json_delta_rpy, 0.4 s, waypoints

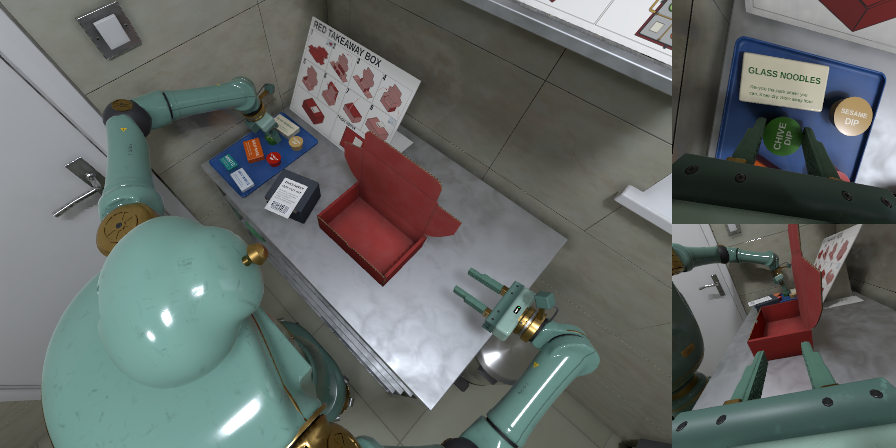R 509 -229 982, -2 98 -22, 100 2 1, 45. L 528 517 878, 25 0 -97, -1 -100 0, 47. Base. Camera 181 -191 1670, 29 35 -89, 72 -70 -4

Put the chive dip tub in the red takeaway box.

{"right": {"rotation": {"roll": 0.1, "pitch": 0.0, "yaw": 0.0}}, "left": {"position": {"x": 0.3, "y": -0.3, "z": 18.3}, "rotation": {"roll": 0.0, "pitch": -0.1, "yaw": 0.0}, "grip": 0.37}, "base": {"forward": 0.1, "left": 0.2, "turn_left": 0.0}}
